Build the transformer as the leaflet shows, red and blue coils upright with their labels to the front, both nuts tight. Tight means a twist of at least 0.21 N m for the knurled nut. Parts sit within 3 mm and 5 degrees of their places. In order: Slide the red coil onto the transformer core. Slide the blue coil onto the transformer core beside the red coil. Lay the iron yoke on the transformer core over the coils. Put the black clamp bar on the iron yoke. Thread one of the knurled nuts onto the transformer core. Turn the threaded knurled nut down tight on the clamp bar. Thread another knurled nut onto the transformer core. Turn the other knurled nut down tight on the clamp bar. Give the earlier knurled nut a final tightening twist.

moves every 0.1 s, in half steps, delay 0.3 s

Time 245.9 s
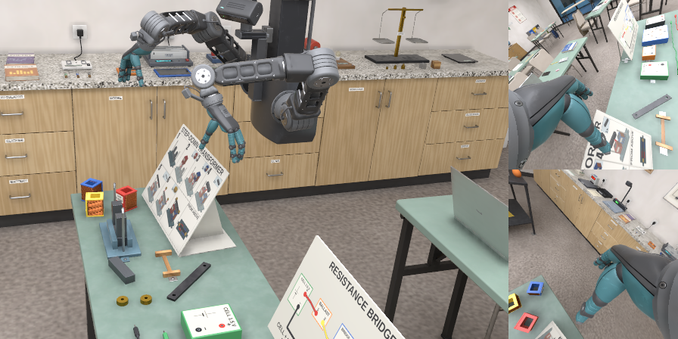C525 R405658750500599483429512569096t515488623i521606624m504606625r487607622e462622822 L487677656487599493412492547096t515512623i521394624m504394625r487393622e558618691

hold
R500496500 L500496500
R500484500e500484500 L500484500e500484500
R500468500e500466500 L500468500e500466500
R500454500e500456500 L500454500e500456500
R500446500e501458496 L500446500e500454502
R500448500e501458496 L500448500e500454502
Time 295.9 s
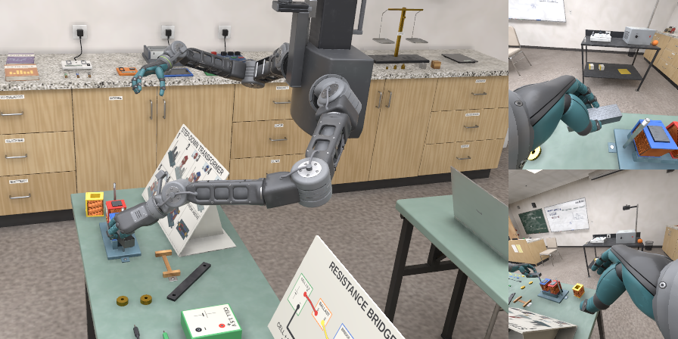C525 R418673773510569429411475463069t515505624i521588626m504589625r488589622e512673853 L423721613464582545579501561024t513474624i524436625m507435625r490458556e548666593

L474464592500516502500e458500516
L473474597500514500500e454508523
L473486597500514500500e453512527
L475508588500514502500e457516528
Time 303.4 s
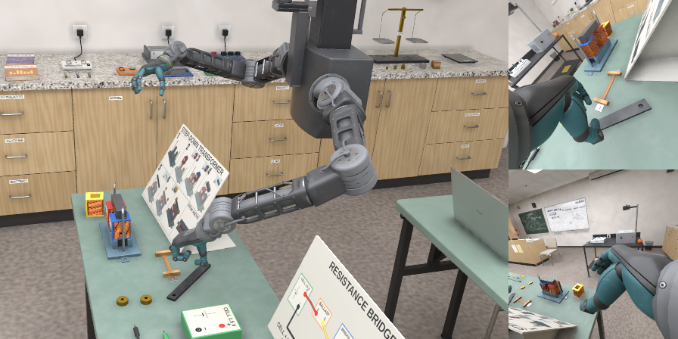C525 R418673773510569429411475463069t515505624i521588626m504589625r488589622e512673853 L472743604501600502593500464020t517477606i517428608m506456574r490460566e572653586

hold
L500520502
L500540502
L502548501
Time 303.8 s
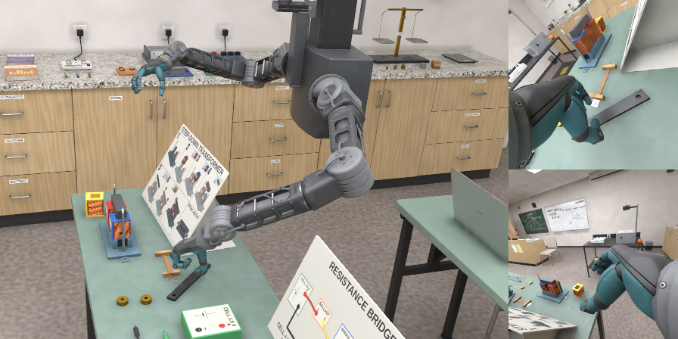C525 R418672773510569429411475463069t515505624i521588626m504589625r488589622e512673853 L472748604500600499592499460020t517477606i517428608m506456574r490460566e570654586

L500540500500500502500
L500532500
L500526500
L500514500500498500500
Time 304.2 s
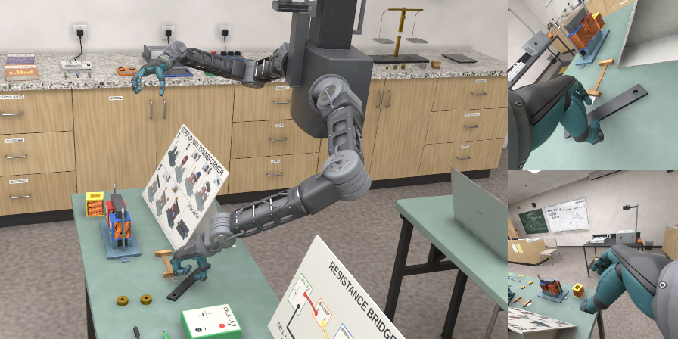C525 R418672773510569429411475463069t515505624i521588626m504589625r488589622e512673853 L472754604500600499592499460020t517477606i517428608m506456574r490460566e568658587

L500506500
hold
hold
Lt500495500i500504501
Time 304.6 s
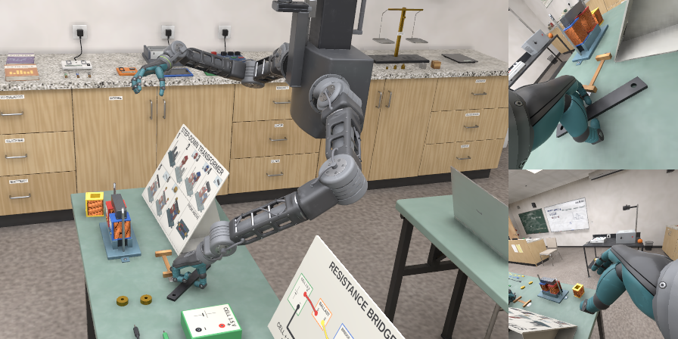C525 R417672773510569429411475463069t515505624i521588626m504589625r488589622e512673853 L472759604499600499592500461020t517477606i517429607m506456574r490460566e567661588

hold
hold
Li500504501
Lt500498500i500504501
Lt500503500i501504500
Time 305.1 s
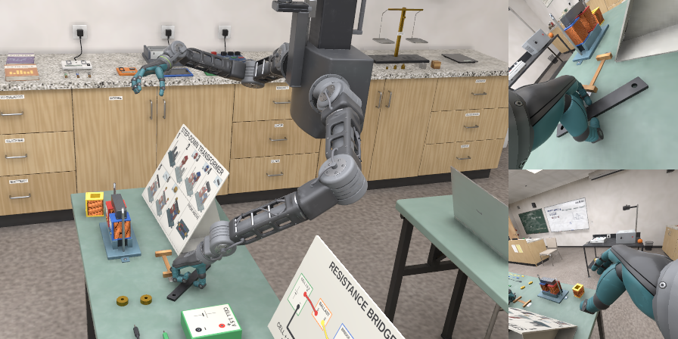C525 R417672773510569429411475463069t515505624i521588626m504589625r488589622e512673853 L472759604499600499592500461016t517475606i517432607m506456574r490460566e567661588

Lt500501500i500501500
Lt500498499i500502499m500500498r500500498
Lt500495499i500503499m500500497r500500497
Lm500500497
Lt501495499i501505499m500500497r500500497
Lm500500497r500500497
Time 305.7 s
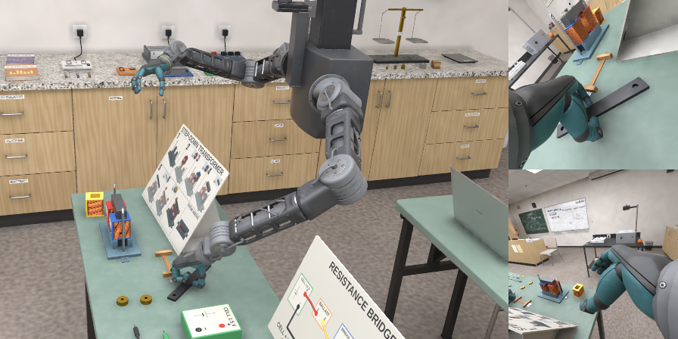C525 R417672773510569429411475463069t515505624i521588626m504589625r488589622e512673853 L472759604499600499592500461012t517473606i518435607m506456573r490460565e567661588

Lm500500497
Lm500500497r500499497
hold
L504486501m500500497r500499497
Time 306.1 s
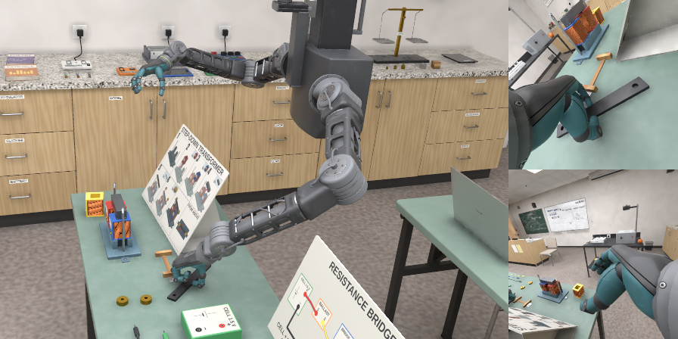C525 R417672773510569429411475463069t515505624i521588626m504589625r488589622e512673853 L472759604499600499592500461011t517472606i518435607m506456569r490460561e567661588

L502454501501496498500
L488424509500488500500t500495498i500506498m500500497r500499498
L466410522500480500500
L448418543500476500500
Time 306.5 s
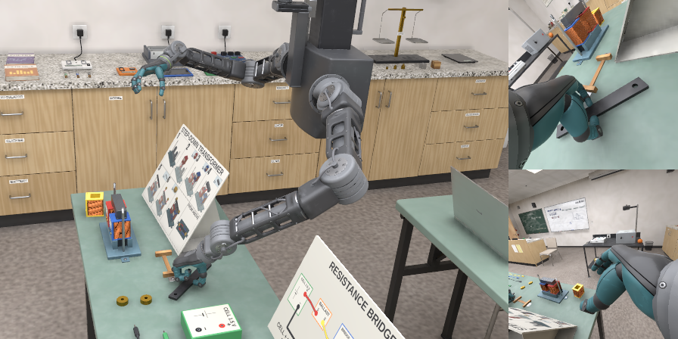C525 R418672773510569429411475463069t515505624i521588626m504589625r488589622e512673853 L472757604500600500592500461011t518472606i518435608m506456566r490459558e567660588

L433430557500474500500i501506498m500499499r500499499
L426438562500474500500
L422442561500474500500
L420444564500474500500
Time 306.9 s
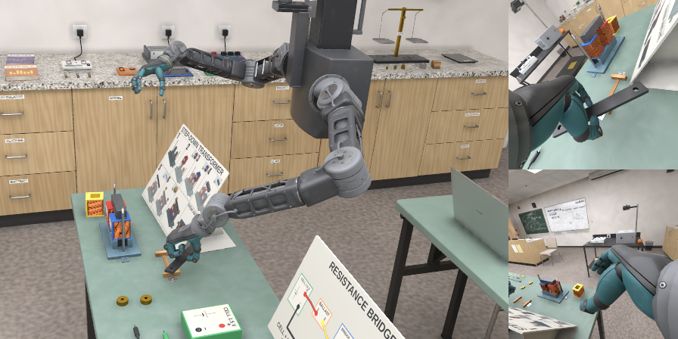C525 R418672773510569429411475463069t515505624i521588626m504589625r488589622e512673853 L465740610500600499597500475011t517472606i517435608m506456564r490458556e569655586

L420446564500472500500e425526522
L420444564500472500500e420518525
L422446563500474500500
L422446563500476500500
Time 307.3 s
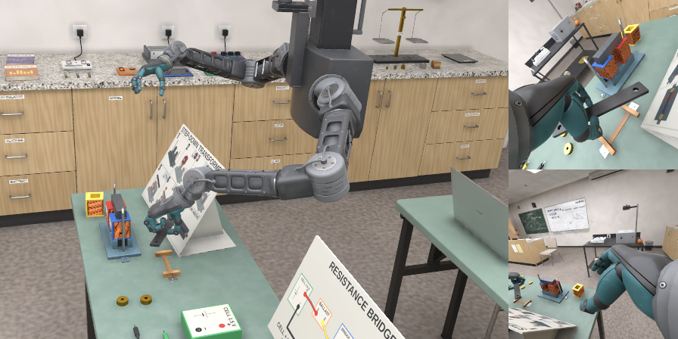C525 R418673773510569429411475463069t515505624i521588626m504589625r488589622e512673853 L449728624500600500600500493012t517472606i517435608m506455563r490457556e557660589

L423446565498474500500
L421448566498474500500
L421452566500474500500
L427472558500476500500
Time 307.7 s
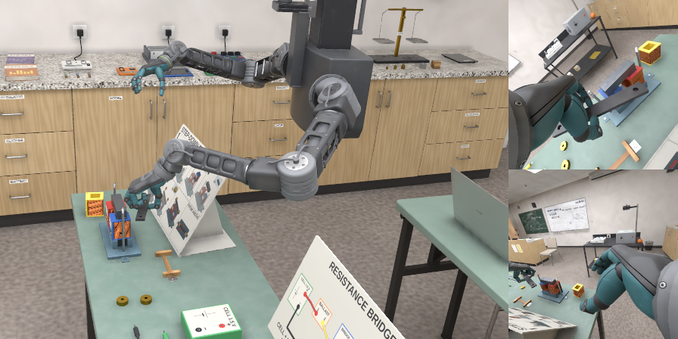C525 R418673773510569429411475463069t515505624i521588626m504589625r488589622e512673853 L432717637500600500599500513012t517472606i517435608m506455563r490457556e540664596

L443502546498480500500
L464528531498484500500
L485540514500486500500e483510524
L498536500500490500500
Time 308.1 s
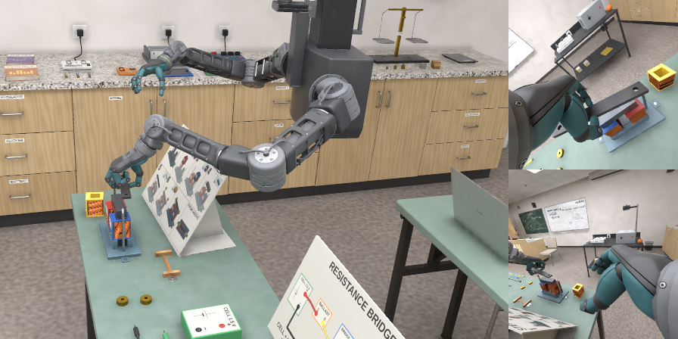C525 R417672773510569429411475463069t515505624i521588626m504589625r488589622e512673853 L417709650501600500595499531012t517472606i517435608m506455563r490457556e521666609

L501518498
hold
hold
hold
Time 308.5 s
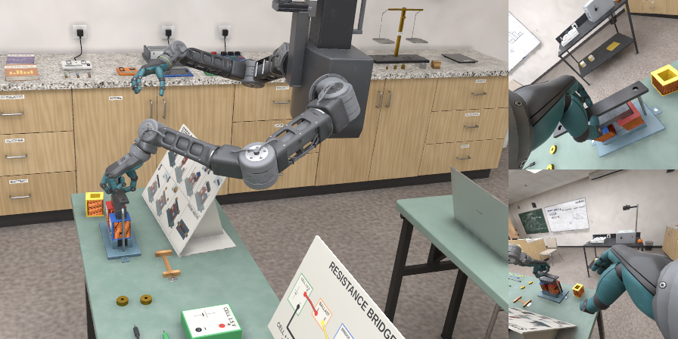C525 R418672773510569429411475463069t515505624i521588626m504589625r488589622e512672853 L414716653501600499592499539012t517472606i517435608m506455563r490457556e515668616

L498500500505502505500
L496502501509504510500
L498502499509504510500
L498500500508502506500
hold
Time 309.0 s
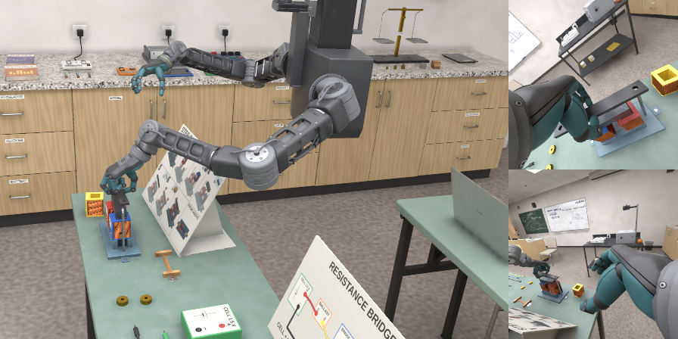C525 R417672773510569429411475463069t515505624i521588626m504589625r488589622e512673853 L413716653499600501592500538012t517472606i517435608m506455563r490457556e516668615

hold
Li501507496
hold
L500500500500500502500
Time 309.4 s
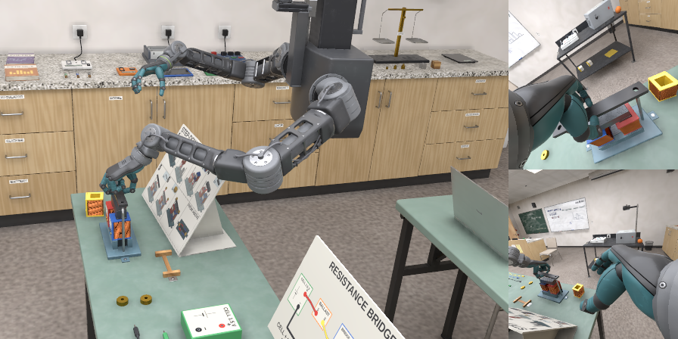C525 R418672773510569429411475463069t515505624i521588626m504589625r488589622e512673853 L413717653495600506593503537012t517472606i517435608m506455563r490457556e518669614

L501504498505500503500
L503506497509500504500
L501508498
L500506500
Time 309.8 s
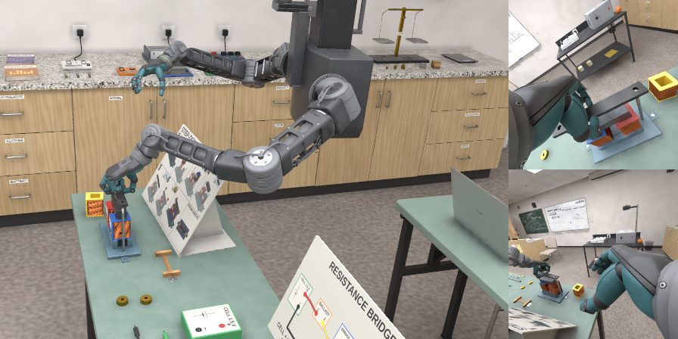C525 R418672773510569429411475463069t515505624i521588626m504589625r488589622e512673853 L413717653494600506593503537012t517472607i517435608m506455563r490457556e518669614

L498506500
L500506500
L500508500
L500508500
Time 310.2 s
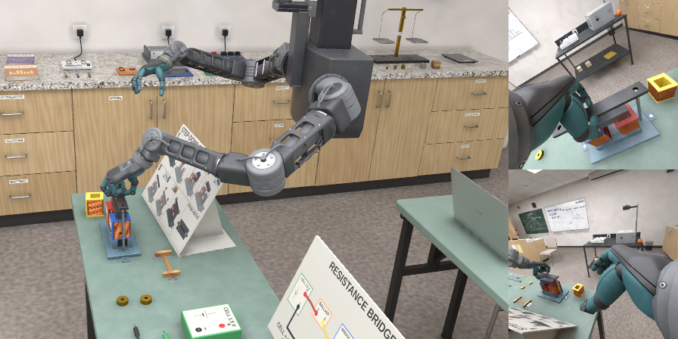C525 R418673773510569429411475463069t515505624i521588626m504589625r488589622e512673853 L413718653492599510593503537012t517472607i517435608m506455563r490457556e520671613

hold
L500502500
hold
hold
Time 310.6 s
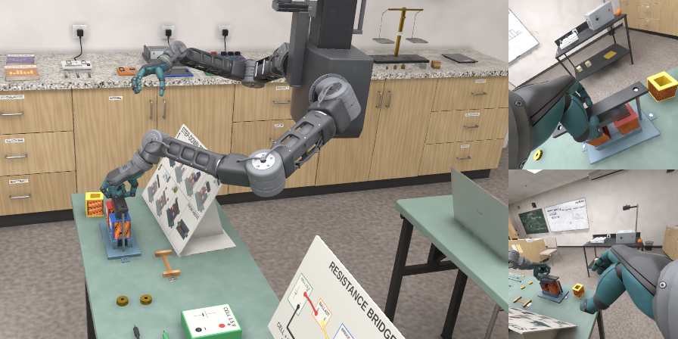C525 R418672773510569429411475463069t515505624i521588626m504589625r488589622e512673853 L413720653492599510593503537012t517472607i517435608m506455563r490457556e520671613

L500508500
L498518500501500498500
L500520500
L500514500
L500510500
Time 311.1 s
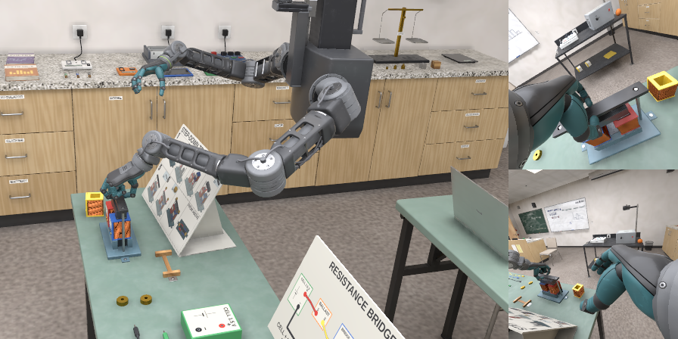C525 R418672773510569429411475463069t515505624i521588626m504589625r488589622e512673853 L413721653492599510593504537012t517472607i517435608m506455563r490457556e520672613

L498506500
hold
hold
hold
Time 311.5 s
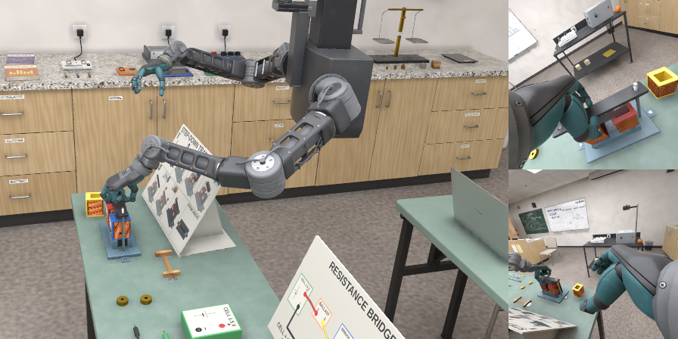C525 R418672773510569429411475463069t515505624i521588626m504589625r488589622e512673853 L413724653494599510593502537012t517472607i517435608m506455563r490457556e520673614

Lt500498499i501503498
Lt499500500i500501500
Lt500502500i500498500
Lt499505500i499496500
Lt499508501i499493500m500501503r500501502
Lt499506500i499494500m500500506r500502506
Lt500502500m500500506r500502508
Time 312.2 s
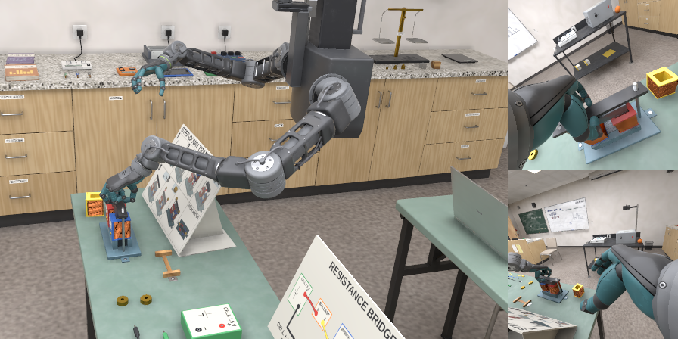C525 R418672773510569429411475463069t515505624i521588626m504589625r488589622e512673853 L413725653493599511593502537014t517473607i517434608m506455563r490457556e520673614

Lm500500506r500502506
Lm500501505r500501504
Lm500501504r500500503
Li500501500m500500503r500500502
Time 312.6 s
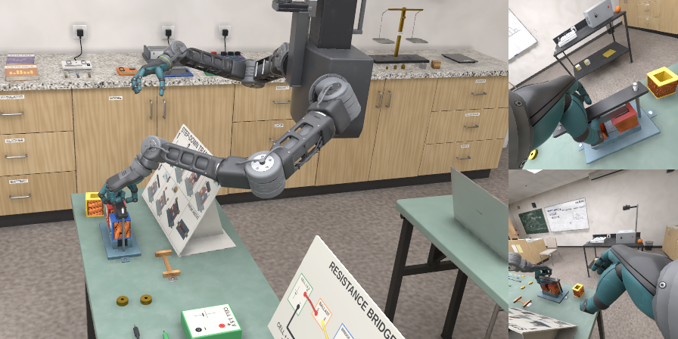C525 R418672773510569429411475463069t515505624i521588626m504589625r488589622e512673853 L413725653493599511593502537023t516479607i516427608m506456569r490459562e520673614

hold
hold
L500484500
L500466500
L500452498
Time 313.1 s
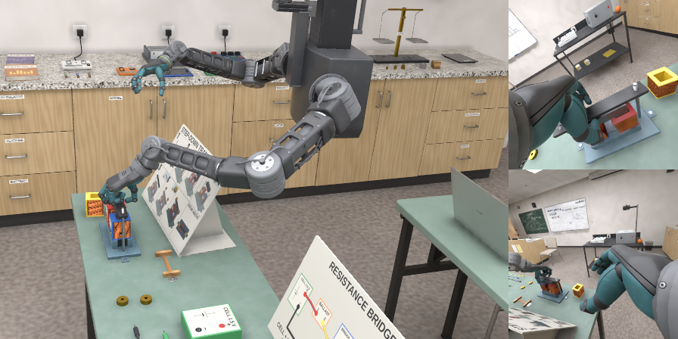C525 R418672773510569429411475463069t515505624i521588626m504589625r488589622e512673853 L413725653493599511593502537022t517479607i517428608m506456574r490460566e520673614

L500452500e497478488
L500468502500502500500
hold
hold
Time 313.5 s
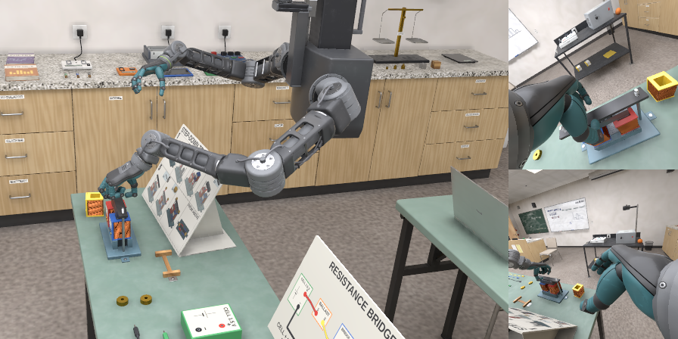C525 R417672773510569429411475463069t515505624i521588626m504589625r488589622e512673853 L413719653493599510593502537022t517479607i517428608m506456574r490460566e520671613

hold
hold
Lt500502504i500496506m500500504
Lt501510513i501486515m499495523
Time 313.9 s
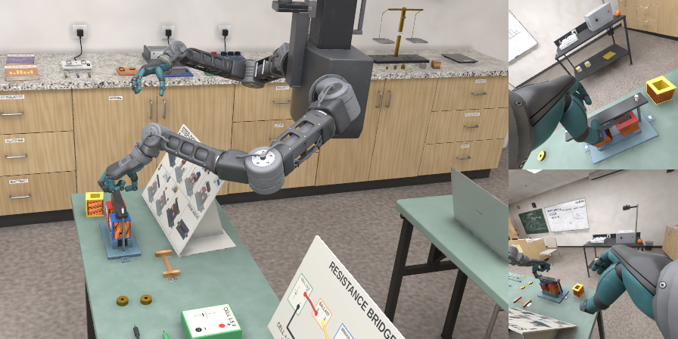C525 R418672773510569429411475463069t515505624i521588626m504589625r488589622e512673853 L413715653493599511593502536022t517479607i517428608m506456574r490460566e519669612

Lt502522517i504474516m499472544
Lt500528512i506473509m499449544
Lt500523504i505485503m500448527
Lt497512499i504495500m502462508
Lt498505499i502497500m501482501
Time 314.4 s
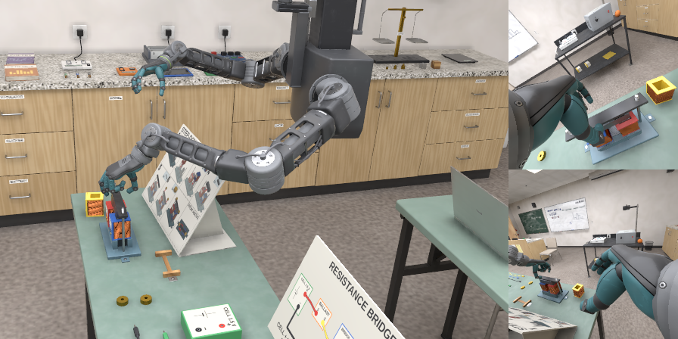C525 R418672773510569429411475463069t515505624i521588626m504589625r488589622e512673853 L413715653493599511593502536041t518489619i517413623m505452598r490460566e519669612

hold
hold
L502472491500496500500t500490501i500505501m500505499
L506450480498494500500t500489501i500512500m500511499
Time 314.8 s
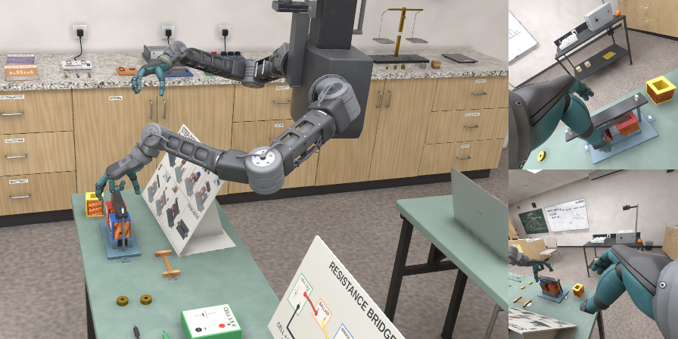C525 R418672773510569429411475463069t515505624i521588626m504589625r488589622e512673853 L413715653493599511593502536096t516511623i523396625m506396626r490460566e519669612

L513458448498492499500t500486500i500511500m500511499
L520490419497490497500t499488500m500512500
L526510401496490499500t499487500i500509499m500513500
L526520400496490499500t500488500i500512500m500512500e545490463
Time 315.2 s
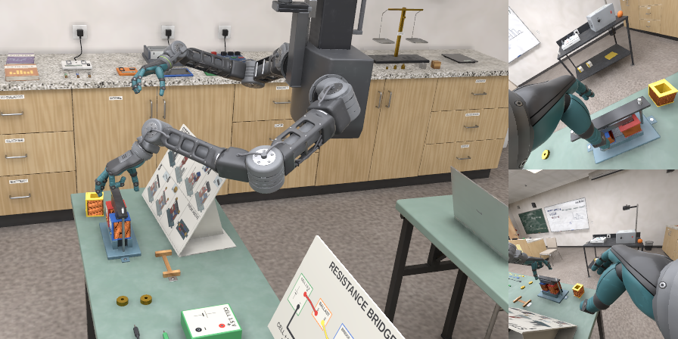C525 R418672773510569429411475463069t515505624i521588626m504589625r488589622e512673853 L413709651493599510592503538088t516504624i523401627m506400625r490460566e520667611

L524522400498490499500t500495500i500512500m500511500
L522522400498490499500t500496500i500505500m500505500
L524524402496490499500t500499500i501500500m501500500
L526524401496490499500t500494500i500502500m500501500r500500499
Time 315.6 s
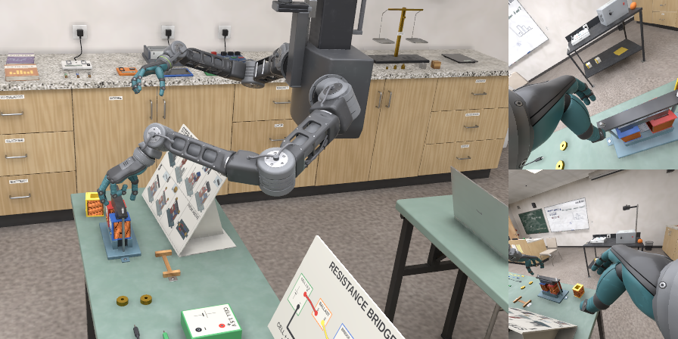C525 R418672773510569429411475463069t515505624i521588626m504589625r488589622e512673853 L418710632493600507589503545059t515489624i523415625m506415625r490460566e527665603

L524524400496490499500t501500500i500501500m500501500r501500500
L524526400495490497500t500496500i500504500m500504500r500500499e529490483
L524528402497488497500t500501500i500501500m500501500r500500501e524490486
L523532404498490499500e520494489
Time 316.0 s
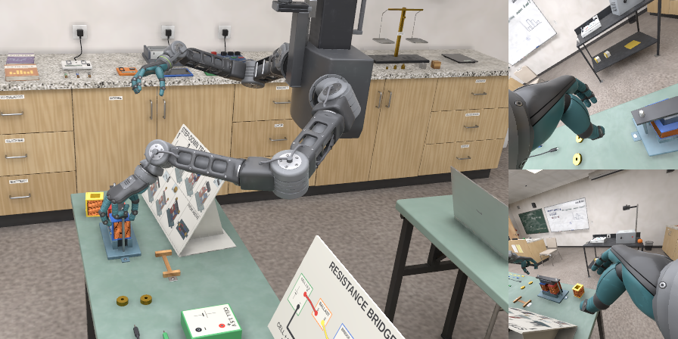C525 R418673773510569429411475463069t515505624i521588626m504589625r488589622e512673853 L423714611494600504586503551051t515485624i524420625m506419625r490460566e536664598

L522542411496490499500i500499500
L521556421496490499500
L514570445498490499500
L507578470498490499500
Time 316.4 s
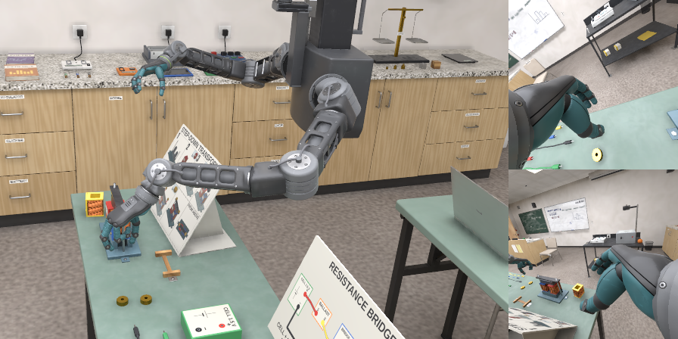C525 R418672773510569429411475463069t515505624i521588626m504589625r488589622e512673853 L428720590495600501582503557047t515484624i524422625m506422625r490460566e541663595

L502574491498492499500
L500562500496494499500
L500536502
L500512500
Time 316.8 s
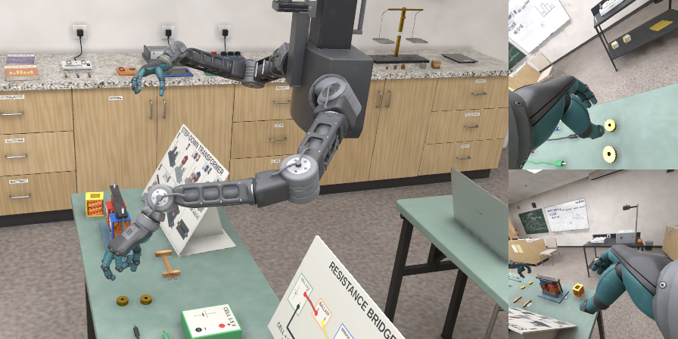C525 R418673773510569429411475463069t515505624i521588626m504589625r488589622e512673853 L431734578497600499578503563048t515484624i524422625m506422625r490460566e541667597

L500500498
hold
L500504500t500497500i500503500m500503500
L498526500t500495500i500502500m500502500r500500499
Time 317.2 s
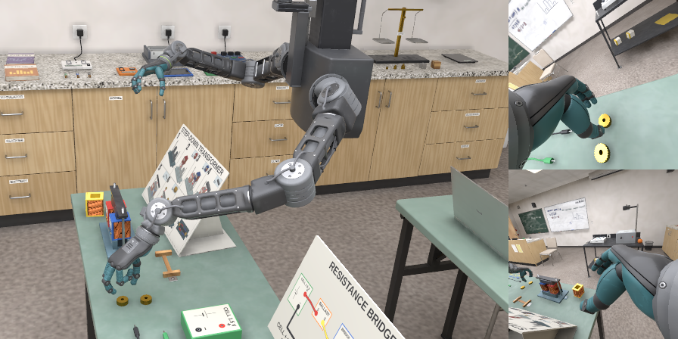C525 R418672773510569429411475463069t515505624i521588626m504589625r488589622e512673853 L431743578497600497576504565048t515485624i524422625m506422625r490460566e539670599

L498550499t500497500i500503500m500503500r500500499
L498554500t500496500i500502500
L498542500t500501500i501500500m500499500r500500501
L500522498t500501500i500501500m500501500r500500501
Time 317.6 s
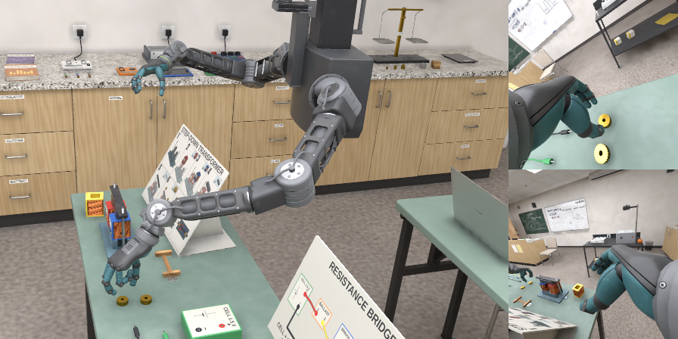C525 R418672773510569429411475463069t515505624i521588626m504589625r488589622e512673853 L430744578497600497576504565044t515482624i524424625m506424625r490460566e538671600

Lt500501500
Lm500501500
L500500500
Lt500495500i500505500m500504500
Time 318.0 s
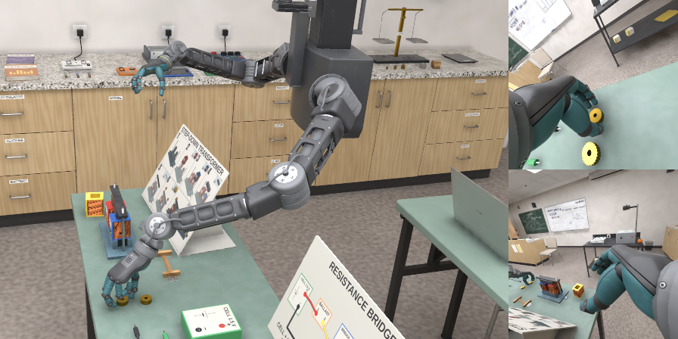C525 R418672773510569429411475463069t515505624i521588626m504589625r488589622e512673853 L430753578497600497576504565042t515481624i524425625m506424625r490460566e536675603

hold
Li500505500m500504500
Lt500496500i500505500m500504500
Lt500496500i500505500m500504500
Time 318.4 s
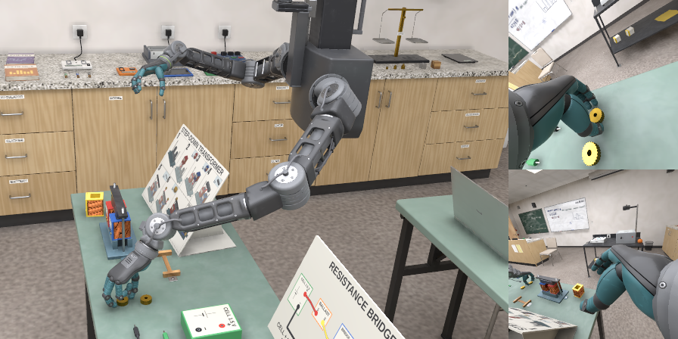C525 R418672773510569429411475463069t515505624i521588626m504589625r488589622e512673853 L430753577497600497576504565037t515479624i524428625m506427625r490460566e536675603

Lt500496500i500505500m500504500
Lt500495500i500505500m500504500
Lt500501500i500501500m500504500
Lm500504501
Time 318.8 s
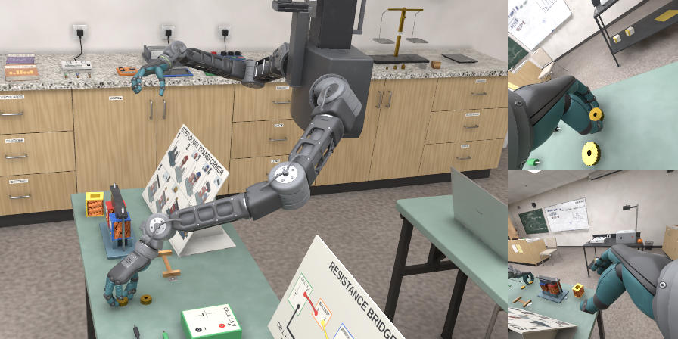C525 R418672773510569429411475463069t515505624i521588626m504589625r488589622e512673853 L430753577497600497576504565027t515475625i524434625m506432625r490460566e536675603

Lt500494499i499503499m500501500
Lt501486497i499506498m500502498r500500498
Lt501484496i499507498m500503497r500500497
Li499507498
Li499508498m500506498r500500497
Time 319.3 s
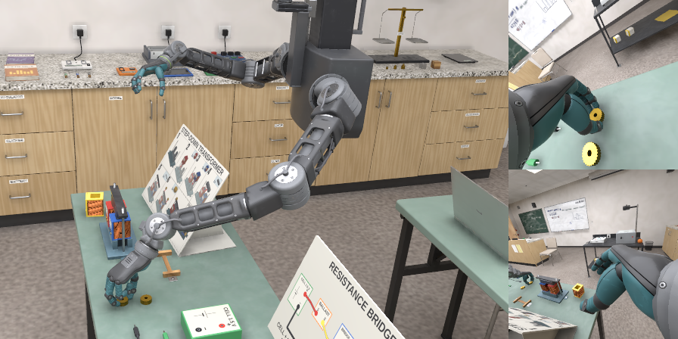C525 R418672773510569429411475463069t515505624i521588626m504589625r488589622e512673853 L430753577497600497576504565025t515476625i524435626m506436626r490460566e536675603

Lr500500497
Li499509498
Lt502486497r500500497
L500496500
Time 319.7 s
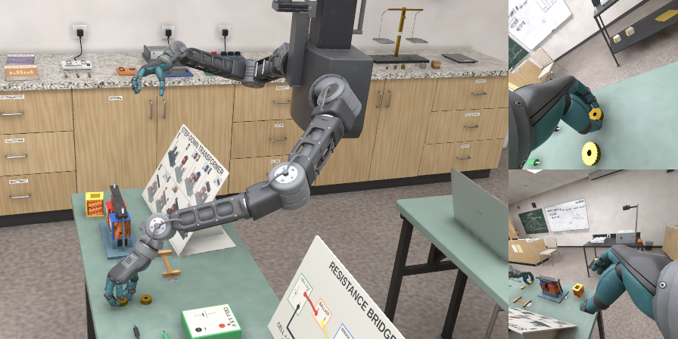C525 R418672773510569429411475463069t515505624i521588626m504589625r488589622e512673853 L430753577497600497576504565023t515473624i524435625m506434625r490460563e536675603

L500472502500504500500r500499497e507482486
L497444507500508500500t502485496m500506498r500499497e515470476
L492428528500520500500t502484495i498509497m500507497
L489432558500530500500t503483495i498510497r500499498
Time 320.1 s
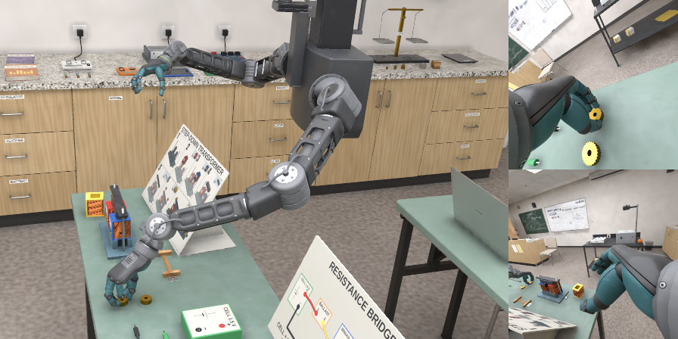C525 R418672773510569429411475463069t515505624i521588626m504589625r488589622e512673853 L430753577497600497576504565022t515473624i524436626m506435625r490460559e536675603

L485436577500536500500t503482495m500508497
L484438582500536500500r500498499
L484440580502536500500
L484442582502536500500
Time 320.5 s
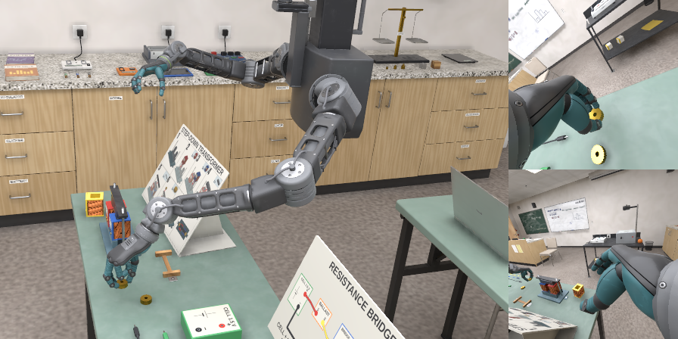C525 R418673773510569429411475463069t515505624i521588626m504589625r488589622e512673853 L429741584497600497584504554022t515473624i524436626m506435625r490459556e539669598

L484440582500538500500
L484440582500538500500e487478497
L484440580502536500500
L484442580502536500500
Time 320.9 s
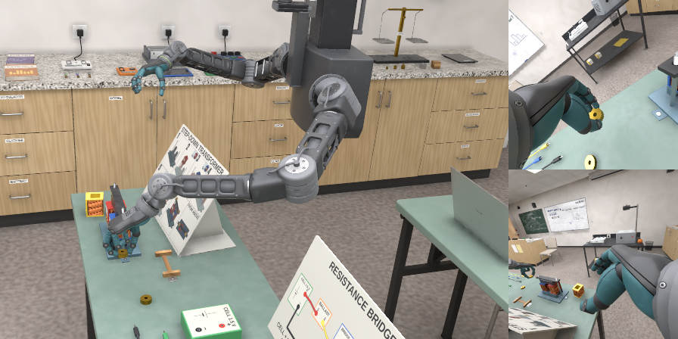C525 R418673773510569429411475463069t515505624i521588626m504589625r488589622e512673853 L426728601496600498595504531022t515473624i524436626m507435625r490457555e540666596

L484444580502536500500
L485448577500534500500
L488458571500530500500
L489472560500526500500
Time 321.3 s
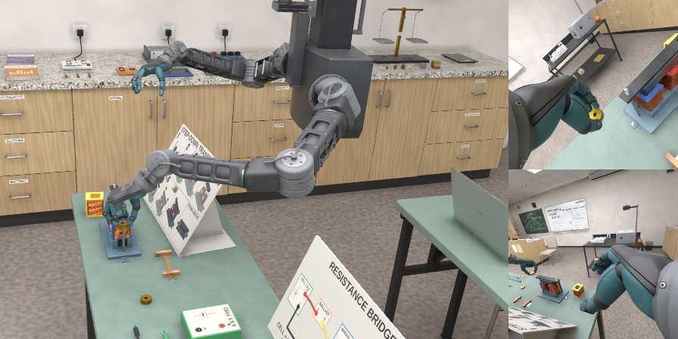C525 R418673773510569429411475463069t515505624i521588626m504589625r488589622e512673853 L423716618496600499600504504022t515473624i524436626m507435625r490457555e537662596

L493498539502520500500
L496518517502516500500
L499520504
L500508500
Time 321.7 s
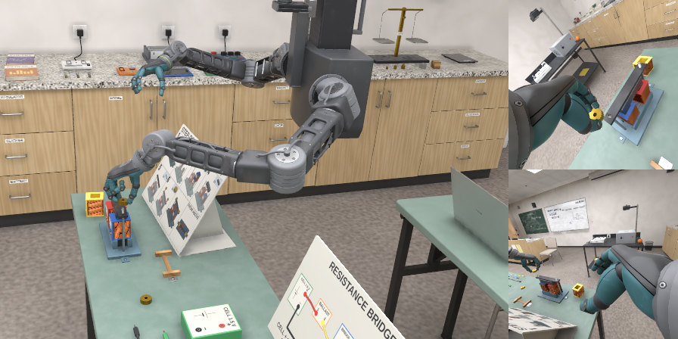C525 R418672773510569429411475463069t515505624i521588626m504589625r488589622e512673853 L420707633496600500598504482022t515473624i524436626m507435625r490457555e532661599

hold
hold
L500508500
L498518500
